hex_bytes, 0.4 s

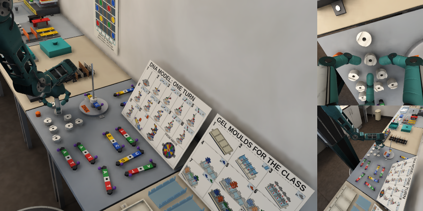R -397 983 1199, 0 100 0, 99 0 -15, 46, tips 0 -31 136, 27 16 136, -27 16 136. Base. Camera 1016, 5 61 79, 100 -8 0

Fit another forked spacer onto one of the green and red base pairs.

7F88128987FF80087AAF6800800800800800800800800800800800800
